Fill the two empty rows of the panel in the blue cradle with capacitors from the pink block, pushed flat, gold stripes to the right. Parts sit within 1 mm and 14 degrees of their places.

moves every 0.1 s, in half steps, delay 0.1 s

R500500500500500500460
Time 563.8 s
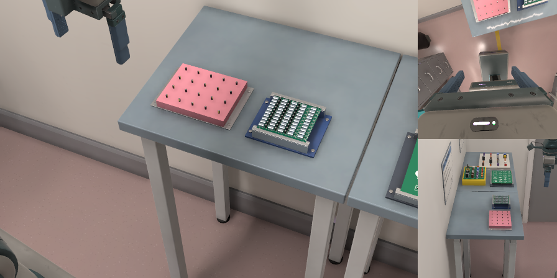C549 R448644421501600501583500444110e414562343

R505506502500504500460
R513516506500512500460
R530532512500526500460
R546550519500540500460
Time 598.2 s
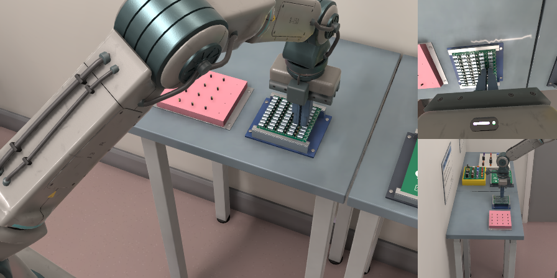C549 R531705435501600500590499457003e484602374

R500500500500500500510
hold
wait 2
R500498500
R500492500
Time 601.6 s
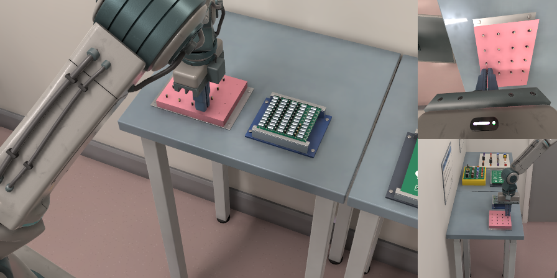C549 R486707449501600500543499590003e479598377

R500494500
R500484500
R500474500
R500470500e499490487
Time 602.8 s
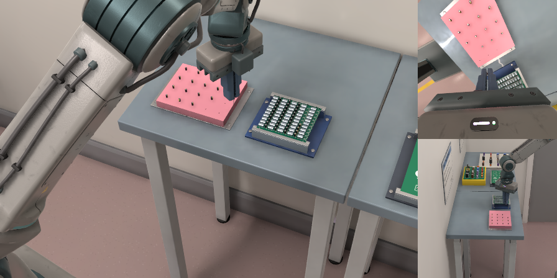C549 R500696445501600500580499561003e478594372

R593502475499590498500
R593502475499592498500e518520502
R586502478500586500500
R576504480502574499500
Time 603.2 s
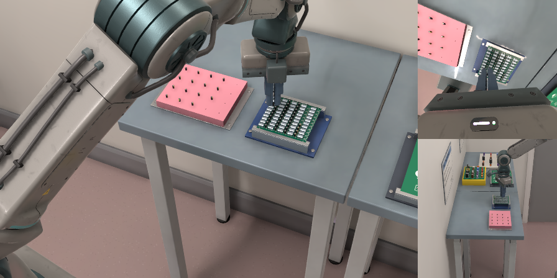C549 R521696440501600500600499494003e480596372

R556508485502556499500
R537514490499538498500
R521520494500520500500
R507522497500508500500
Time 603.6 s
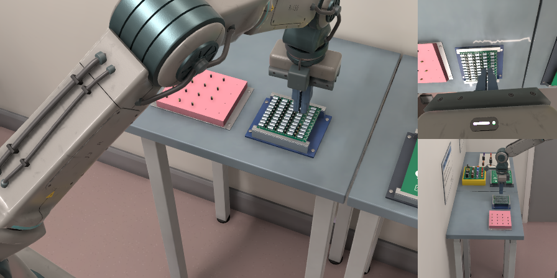C549 R531699437501600500591499459003e484600373

R503518497
R500514500
R501508502
R498504501
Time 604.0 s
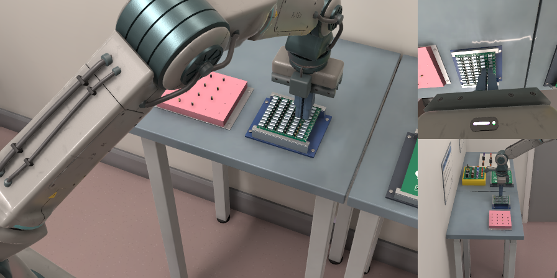C549 R532702437501600500591499457003e485602374

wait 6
R499502498
hold
R499502498500500500500
R499502498
hold
hold
hold
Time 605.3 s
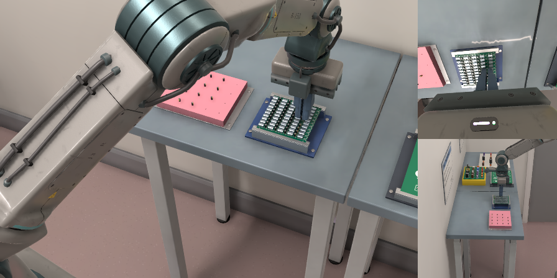C549 R532702436501600501591499457003e485602374

hold
R500504500
R500508500
R500512500
R500510500
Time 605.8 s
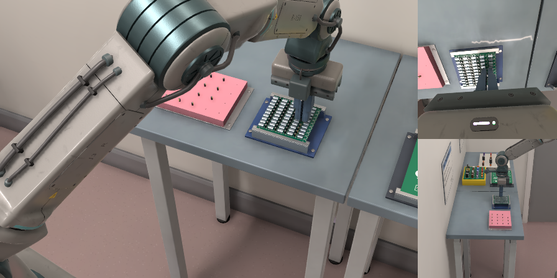C549 R532703436501600500591499458003e485603374

R500506500
hold
hold
R500500500500500500510
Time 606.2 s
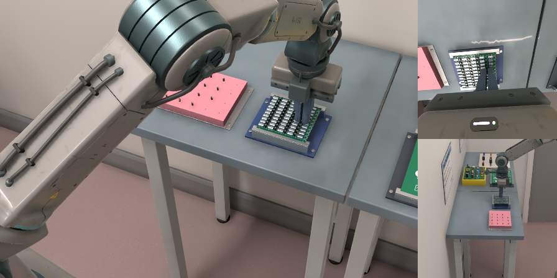C549 R532705436501600500591499458003e485603375

hold
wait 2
R500498500
R500492500
R499484503
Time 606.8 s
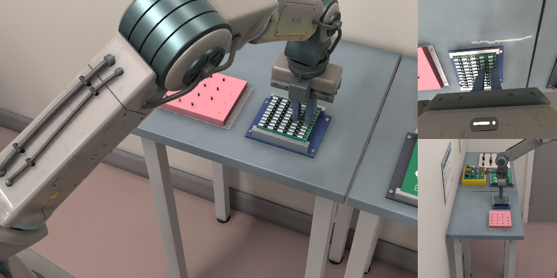C549 R532705436501600500591499458013e485603375

R489476506
R475474512
R451480523
R431488533
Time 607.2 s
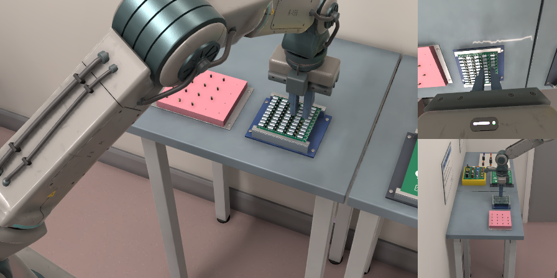C549 R530701437501600501590499457013e483601374

R411494542
R402496546
R396500548
R398502547e464486529
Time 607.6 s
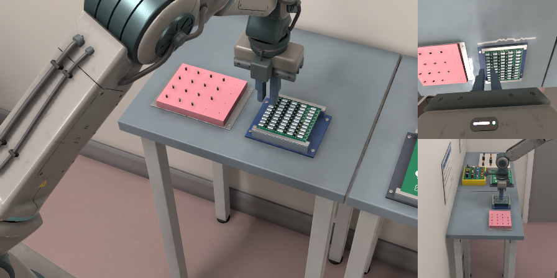C549 R513699445501600501591499458013e476596379

R409508543e471494526
R424512535
R448524526
R467532515
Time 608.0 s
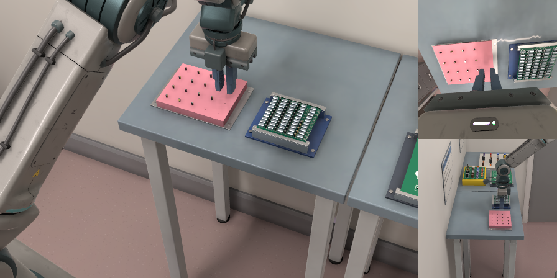C549 R495700454501600501591499457013e469594384

R487534505
R496526501
R498514501
hold
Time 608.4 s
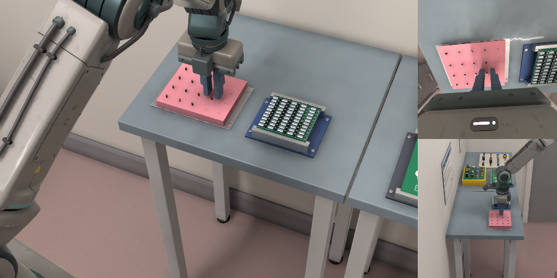C549 R491706456501600501591499457013e469596388

R500500500
hold
hold
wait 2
R500500500500502500487
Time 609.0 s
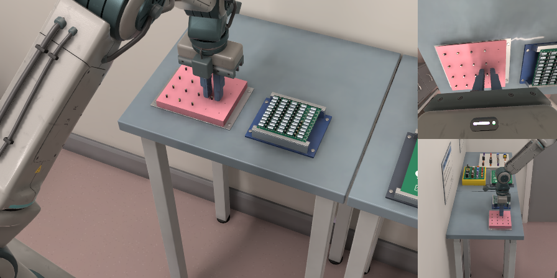C549 R491707456501600501591499458013e469596388

hold
R502500499500500500500
hold
R500494500
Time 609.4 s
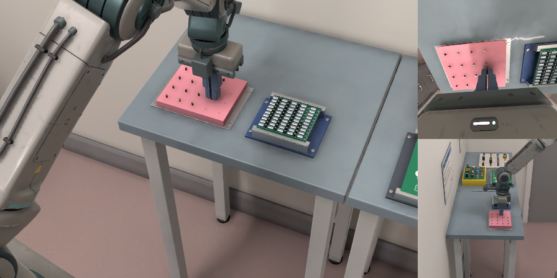C549 R491707456501600501590500457003e469596388

R500484500
R500474500
R500470500
R507470497
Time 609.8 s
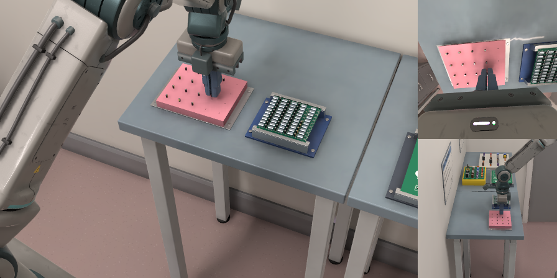C549 R491704456501600501590500457003e468595387

R519468493
R539472483
R559480475
R579490466
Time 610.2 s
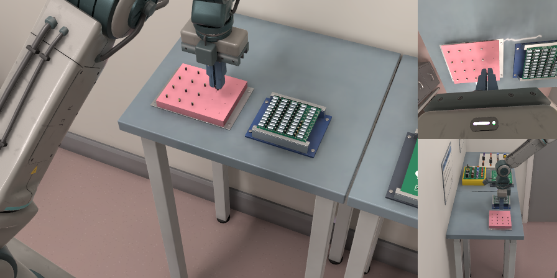C549 R493699455501600501590499457003e468593384

R596496459
R605498456
R607500455
R600502458e546530474
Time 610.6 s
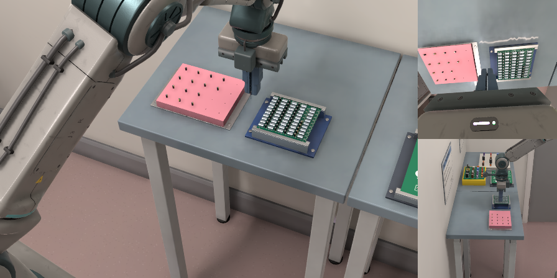C549 R512696447501600501590500457003e475595379

R585504464
R565508473
R542514482
R524520491
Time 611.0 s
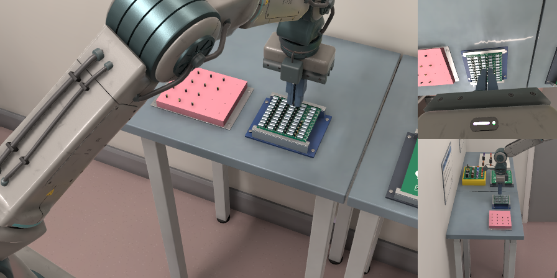C549 R530697440501600501590500457003e483601375

R509522496
R502520499
R498514501
hold
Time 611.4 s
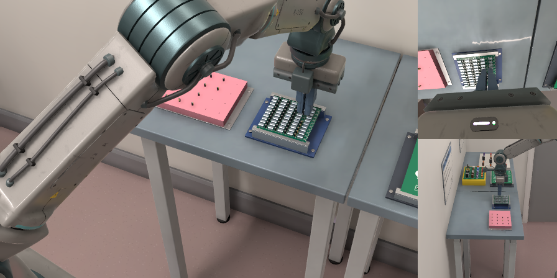C549 R533701438501600500590499457003e485604375

hold
R500502500
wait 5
R498502501
hold
hold
hold
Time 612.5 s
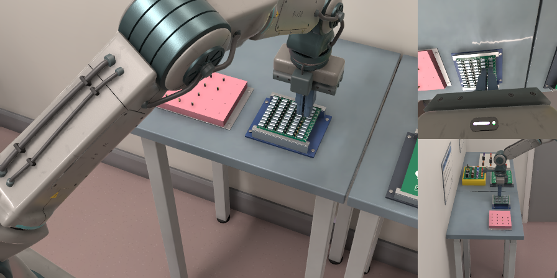C549 R533702438501600500590499457003e485604375

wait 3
R500504500
R500508500
R500512500
R500510500
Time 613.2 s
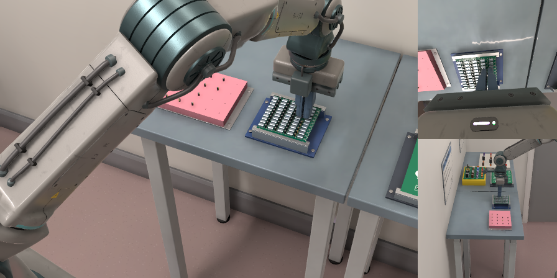C549 R532703438501600500590499457003e485604376

hold
hold
hold
R500500500500500500510
hold
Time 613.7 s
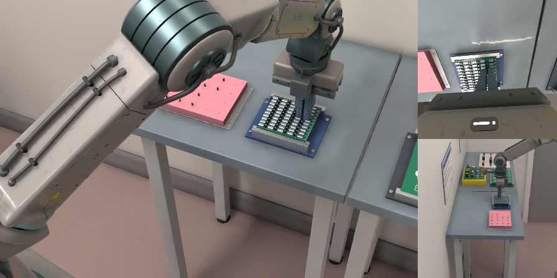C549 R532704438501600500590499457003e486605376

hold
hold
R500496500
R500488500
R494480502
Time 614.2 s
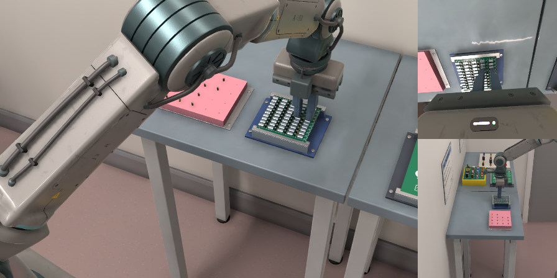C549 R533704438501600500590499457013e485605376

R485476510
R465478522
R444482534
R425490546
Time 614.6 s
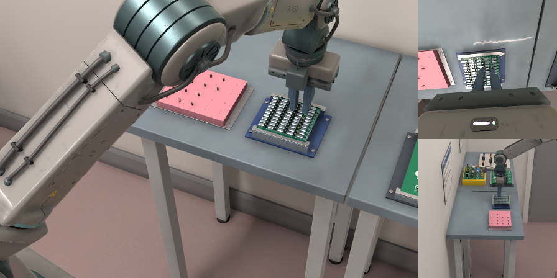C549 R529700440501600501590499457013e483602376

R412494555
R405498560
R401500561e466490534
R408504556
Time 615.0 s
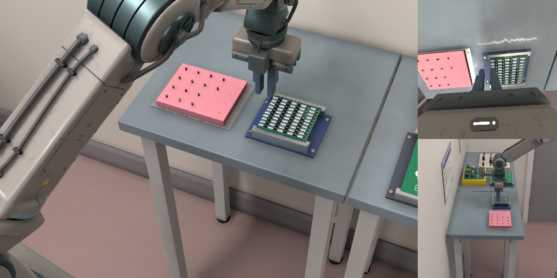C549 R515699449501600501590499457013e476598382

R420510550
R439520536
R460530524
R479534512
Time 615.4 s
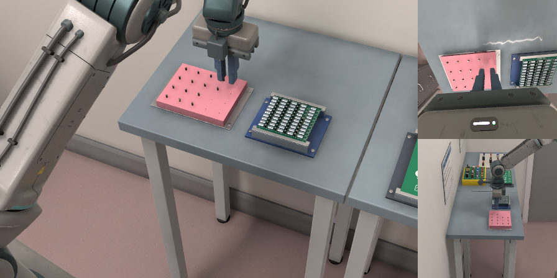C549 R498700460501600501590499457013e470598389

R491530505
R498520501
hold
hold
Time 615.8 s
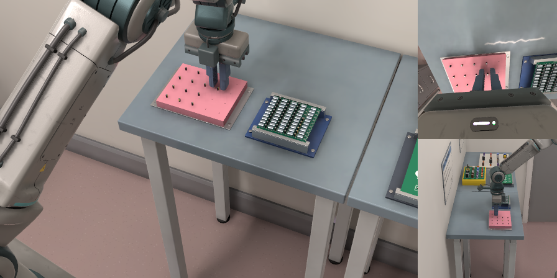C549 R494707462501600501590500457013e470600392

hold
hold
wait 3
R500500500500500500487
hold
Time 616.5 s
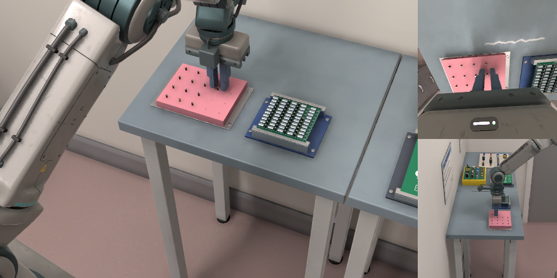C549 R494707462501600501590500457007e470601392

hold
hold
R500494500
R500484500
R500474500
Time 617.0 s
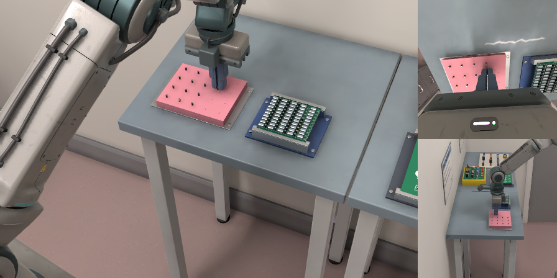C549 R494706462501600501590500457003e470600392

R499472498
R505470496
R516468492
R536470482
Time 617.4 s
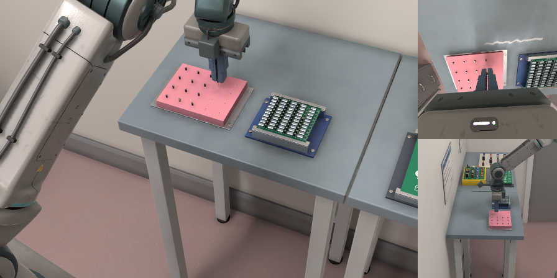C549 R494701462501600501590499457003e469598390

R556480468
R576488458
R592494448
R599498445
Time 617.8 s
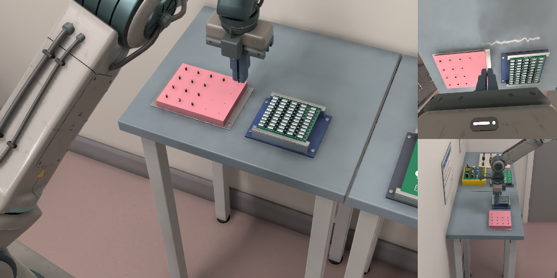C549 R504697457501600501590500457003e472597385

R603502444e545522466
R594504449e544524468
R583504454
R562508466
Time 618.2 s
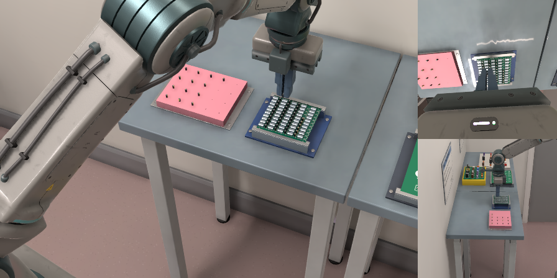C549 R526697445500600501590500457003e481601379

R540514476
R521520488
R509522495
R502518499
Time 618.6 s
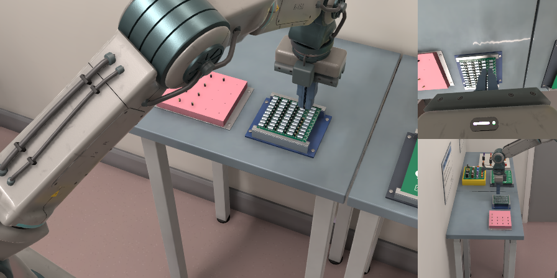C549 R533699440501600500590500457003e485604376

R498514501
R498508501
R500504500
hold
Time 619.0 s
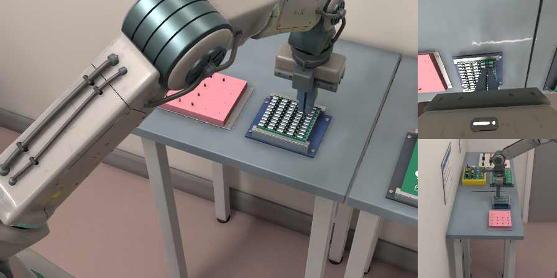C549 R533702440501600500590499457003e485605377

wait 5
R500504500
R500508500
R500512500
R500510500
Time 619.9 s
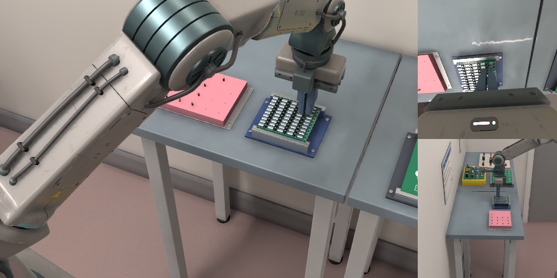C549 R534703440501600501590499457003e486606377

hold
R500502500
hold
hold
R500500500500500500510
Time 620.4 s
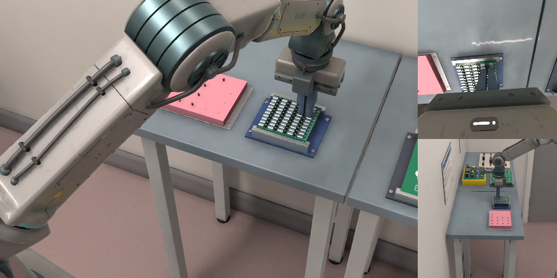C549 R534704440501600500590499457003e486606377

hold
hold
hold
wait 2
R500496500
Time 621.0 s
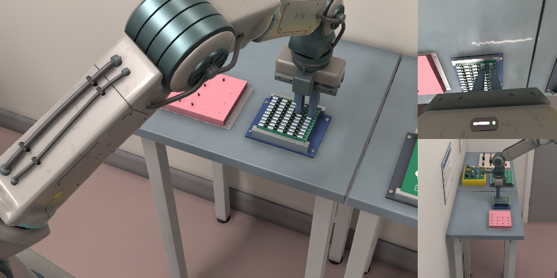C549 R534704440501600500590499457013e486606377

R500488500
R496480501500506500500
R493474503500516500500
R485476510500534500500
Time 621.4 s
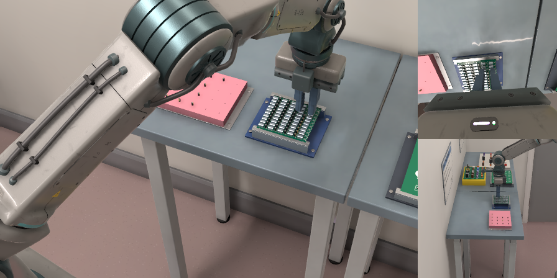C549 R533702441501600500589499455013e485605377

R476484516500556500500
R468492523500576500500
R462494525499590498500
R459496526499598498500
